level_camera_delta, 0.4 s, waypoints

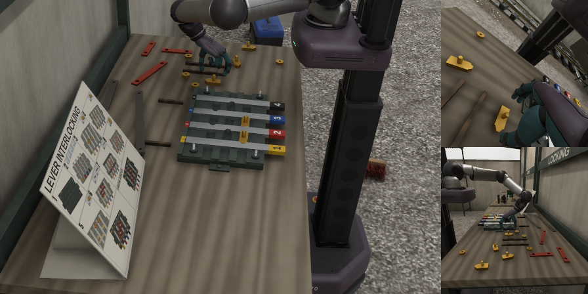R 22 892 1637, 0 100 0, 98 0 -19, 68, tips 15 5 125, 24 89 125, 7 89 125, -10 41 66, -22 40 59. Base. Camera 951, 3 60 80, 100 -5 0

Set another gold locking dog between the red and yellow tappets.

R512475524501484500476t500512500i500487500m500487500r500500500l500500499 B500500500
